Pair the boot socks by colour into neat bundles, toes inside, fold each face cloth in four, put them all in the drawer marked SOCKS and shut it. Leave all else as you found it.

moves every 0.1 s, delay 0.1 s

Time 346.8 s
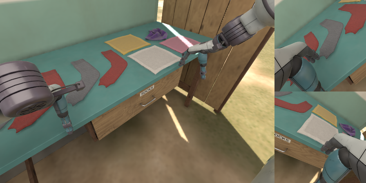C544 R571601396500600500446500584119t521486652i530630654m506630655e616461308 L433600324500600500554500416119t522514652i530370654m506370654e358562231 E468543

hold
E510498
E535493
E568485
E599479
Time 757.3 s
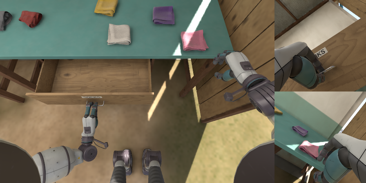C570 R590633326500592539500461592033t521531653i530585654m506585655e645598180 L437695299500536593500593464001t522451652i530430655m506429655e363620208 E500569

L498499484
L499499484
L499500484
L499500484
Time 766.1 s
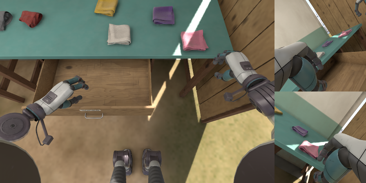C570 R590633327500592539500461592033t521531653i530585654m506585655e645598180 L438641304525588541451548427035t521470653i530414655m506414655e327536227 E500569

L515493523497509504500
L513494519498507503500
L512495517498506502500
L512495517498506502500
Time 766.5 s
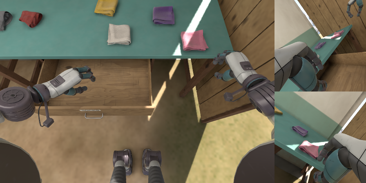C570 R590633327500592539500461592033t521531653i530585654m506585655e645598180 L444638313525591533440541432035t521470653i530414655m506414655e327543227 E500569

L513495516497506502500
L513495515497506502500
L513496515498506503500
L514496517498507503500
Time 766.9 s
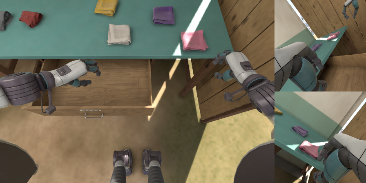C570 R590633327500592539500461592033t521531653i530585654m506585655e645598180 L450636320524593527431536437035t521470653i530414655m506414655e329554232 E500569

L516496518497508503500
L517496519496508503500
L521495522496509504500e512529530
L527494525496511505500
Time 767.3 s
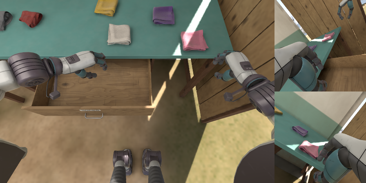C570 R590633327500592539500461592033t521531653i530585654m506585655e645598180 L457634328522596520422529444035t521470653i530414655m506414655e332563243 E500569

L528495524495511504500
L526495523496510504500
L520497517497507503500
L514498511498505502500
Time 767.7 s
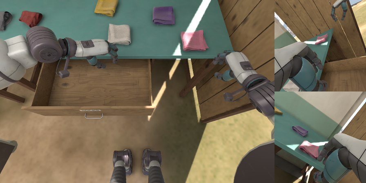C570 R590633327500592539500461592033t521531653i530585654m506585655e645598180 L468632337518598511414521454035t521470653i530414655m506414655e340574259 E500569

L507499506499503501500
hold
hold
hold
hold
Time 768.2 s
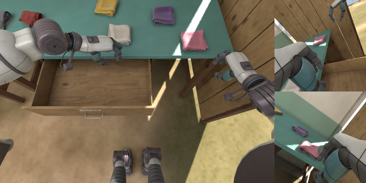C570 R590633327500592539500461592033t521531653i530585654m506585655e645598180 L470632339518598509412520456035t521470653i530414655m506414655e342576262 E500569

hold
B502503500
B504508500
B507513500
B509517500
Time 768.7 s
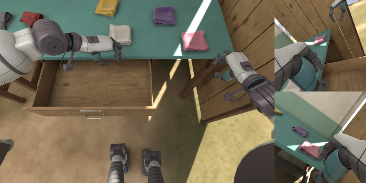C570 R590633327500592539500461592033t521531653i530585654m506585655e645598181 L470632339517598509412520456035t521470653i530414655m506414655e341576263 E500569

B511521500
B513525500
B516528500
B517531500
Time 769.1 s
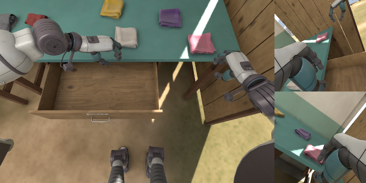C570 R590633327500592539500461592033t521531653i530585654m506585655e645598181 L470632339518598509412520456035t521470653i530414655m506414655e341576263 E500569

B518534500
B519536500
B521537499
B521538499
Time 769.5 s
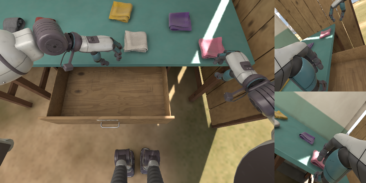C570 R590633327500592539500461592033t521531653i530585654m506585655e645598180 L470632339518598509412520456035t521470653i530414655m506414655e342576263 E500569

B521539500
L500500500 B520538500
B520537500
B519535500
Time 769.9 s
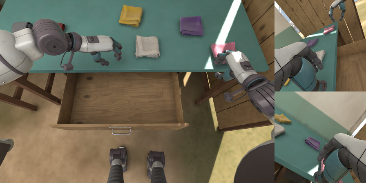C570 R590633327500592539500461592033t521531653i530585654m506585655e646598180 L470632338518598509412520456035t521470653i530414655m506414655e342576262 E500569

B518533500
B516530500
B515527500
B513523500
